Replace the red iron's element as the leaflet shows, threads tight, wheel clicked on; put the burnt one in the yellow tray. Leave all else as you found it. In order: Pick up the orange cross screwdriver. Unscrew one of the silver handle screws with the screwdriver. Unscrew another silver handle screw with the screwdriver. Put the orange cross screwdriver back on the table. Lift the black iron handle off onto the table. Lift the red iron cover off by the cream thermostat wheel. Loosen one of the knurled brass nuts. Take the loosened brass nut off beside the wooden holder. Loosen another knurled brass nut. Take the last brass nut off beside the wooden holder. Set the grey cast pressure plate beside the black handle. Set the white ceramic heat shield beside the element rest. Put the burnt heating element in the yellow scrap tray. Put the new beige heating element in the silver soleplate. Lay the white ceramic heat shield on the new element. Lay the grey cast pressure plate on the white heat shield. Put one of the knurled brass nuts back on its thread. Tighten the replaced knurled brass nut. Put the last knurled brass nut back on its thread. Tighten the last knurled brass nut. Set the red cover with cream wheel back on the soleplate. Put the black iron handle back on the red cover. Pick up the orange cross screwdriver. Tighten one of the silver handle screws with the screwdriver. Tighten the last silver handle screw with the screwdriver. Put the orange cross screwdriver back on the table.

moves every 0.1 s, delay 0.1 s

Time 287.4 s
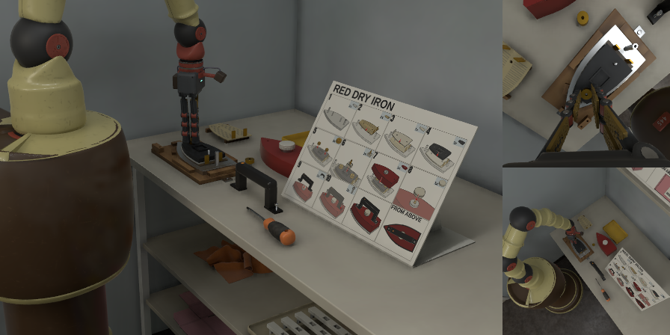C522 R463659705500600500489500401022e429497669

R500499499500453499500
R500499499500491499500
R499499498500532500500
R500498498501551501500
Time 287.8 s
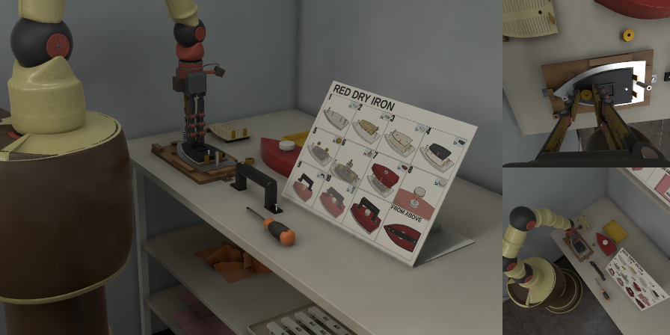C522 R463659706500600500541500409031e429497669

R500498499501555500500
R500498499500555500500
R500499499500555500500
R500499499500555500500
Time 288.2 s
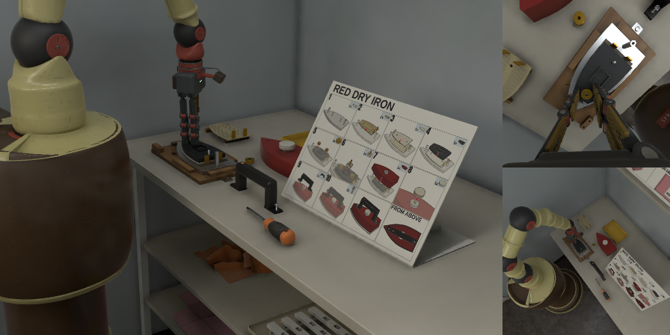C522 R463659705500600500464500407030e429497669

R500498498501555500500
R500498498501554500500
R499499498500554501500
R500499499500555501500
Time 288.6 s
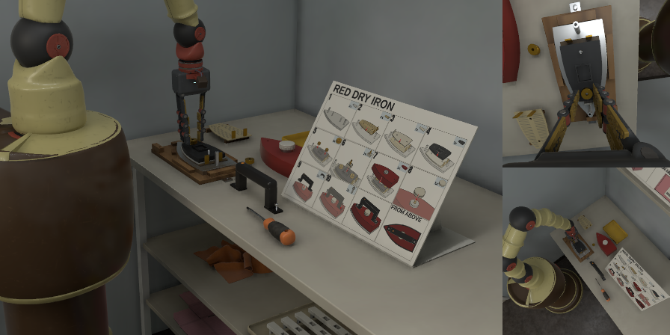C522 R463659705500600500407501464030e429497668

R500498500500555500500
R500498499500555500500
R500498498501554500500
R500499498501554500500
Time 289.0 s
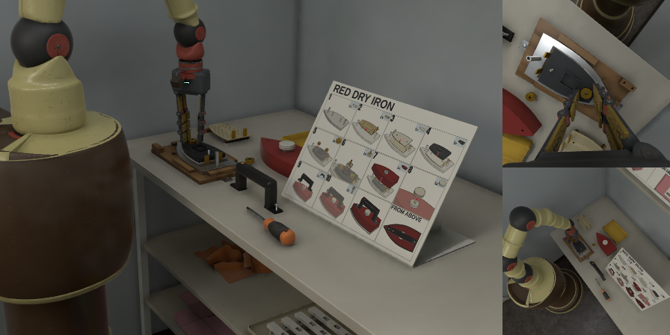C522 R463659706500600500410500544030e429497669

R500499499500555500500
R500499499500555501500
R500498499501555500500
R500498498501555500500
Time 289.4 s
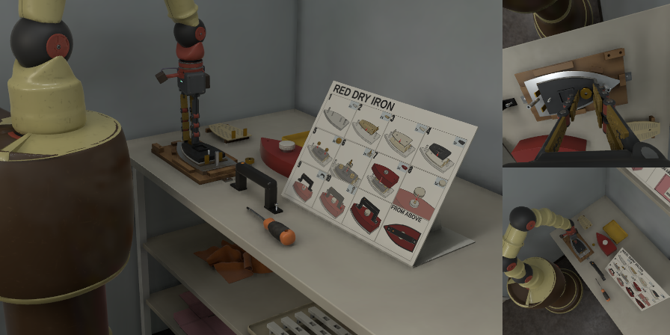C522 R463659706500600500472500596030e429497669

R499498498500554500500
R499499499500554500500
R500499500501555500500
R500499499501555500500
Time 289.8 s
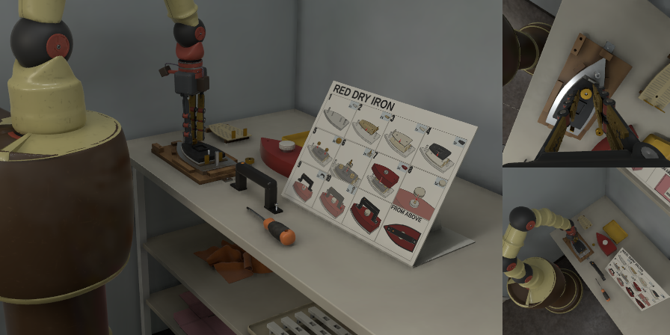C522 R463659705500600500552500586030e429497669

R500498498501554501500
R500498498500554501500
R500498499500555500486
R500499499500555500500
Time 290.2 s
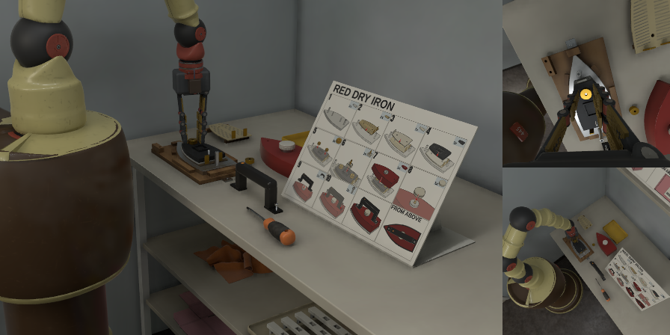C522 R463659705500600500598500520030e429497669

R499499499500551500500
R500498499500531500500
R500498499501511500500
hold
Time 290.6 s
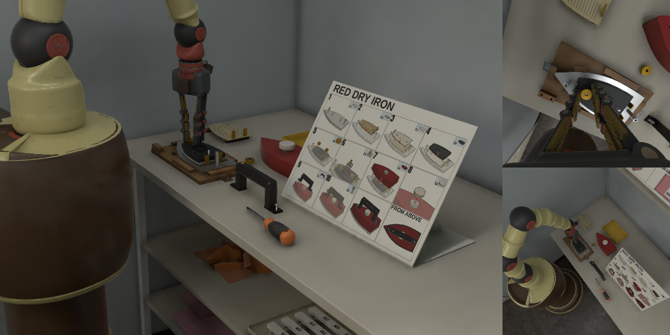C522 R463659706500600500589500454023e429497669

hold
hold
R500498499500499500490
hold
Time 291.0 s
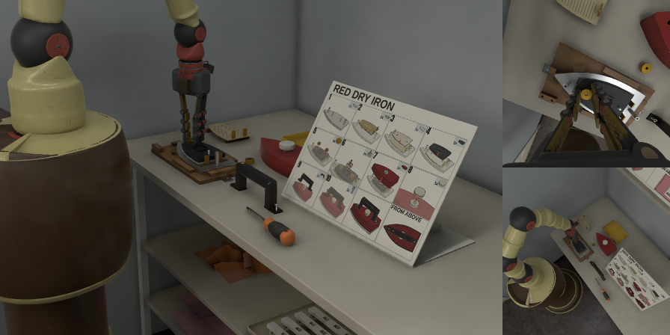C522 R463659706500600500588500452022e429497669

hold
R500498499500477499500
R500498499500454499500
R500498499500446500500
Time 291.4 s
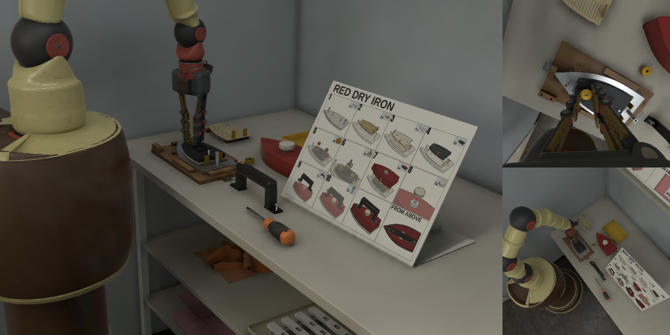C522 R463659706500600500594500465022e429497669

R500498499500446500500
R501498499500445499500
R501498499500445499500
R501498499500446500500
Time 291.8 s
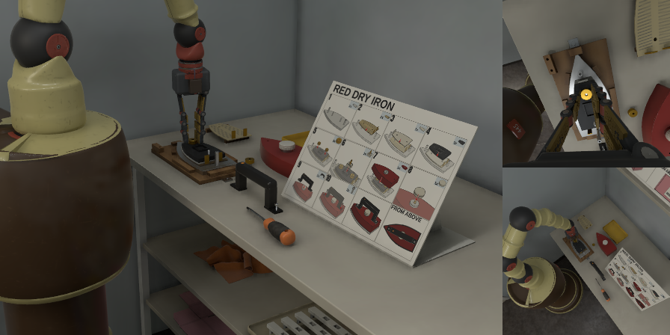C522 R462659705500600500584500554022e429497669

R501498499500446500500
R501498499500445499500
R501498499500445499500
R501498499500445500500
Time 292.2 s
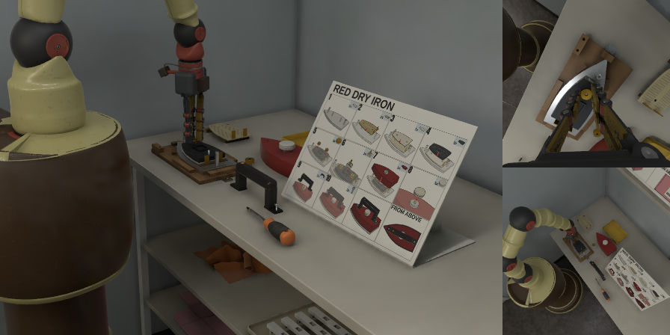C522 R462659705500600500528500596022e429497669

R501498500500445500500
R501498500500446500500
R501498500500446499500
R501498500500445499500
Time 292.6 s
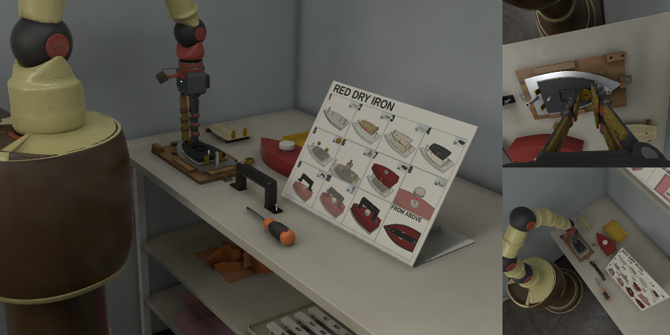C522 R463659705499600500448500586022e429497669

R501498500500445499500
R500498500500445500500
R500498500500445500500
R500498500500445499500
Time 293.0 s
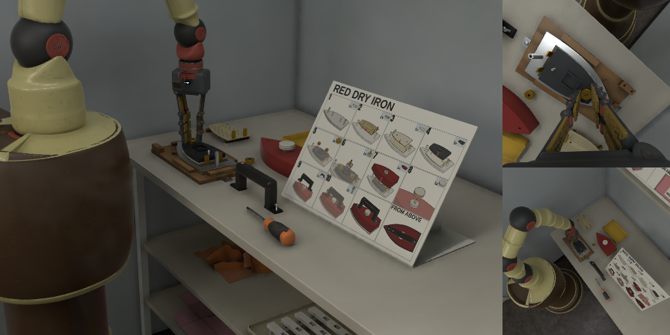C522 R463659705500600500402500520022e429497669

R500498500501446499500
R500498500501446500500
R500498500500445500500
R499498500500445499500
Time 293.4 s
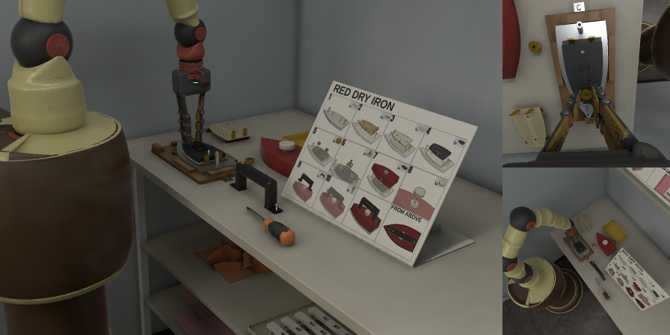C522 R463659705500600500419500441022e429497669

R499498500500445500500
R499498499500445500500
R499498499500446500510
R499498499500446500508
